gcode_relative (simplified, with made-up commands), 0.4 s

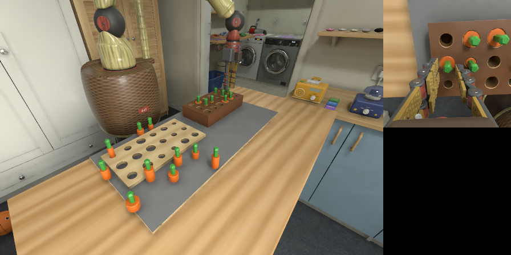R 440 375 113, 0 0 -100, 5 -100 0, 29. Camera 933 -354 419, -61 57 -55, 69 72 -2

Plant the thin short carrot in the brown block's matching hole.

G91 G1 X-9.3 Y-62.7 Z33.6
